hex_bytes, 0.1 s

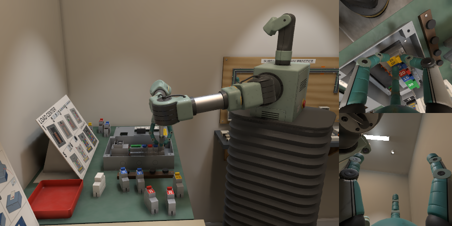R 440 259 1512, -8 -99 -13, -51 -7 85, 142, tips 0 -82 147, 71 41 147, -71 41 147. L -34 508 1236, 1 99 -15, 6 -15 -99, 28, tips 0 21 145, 20 -11 146, -19 -11 145. Base. Camera 604, 0 29 96, 100 -1 0

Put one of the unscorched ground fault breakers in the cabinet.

8008008008008008000008008008008008008008008008007FE82480588D80E803CD1800800800800800800800800800800800800
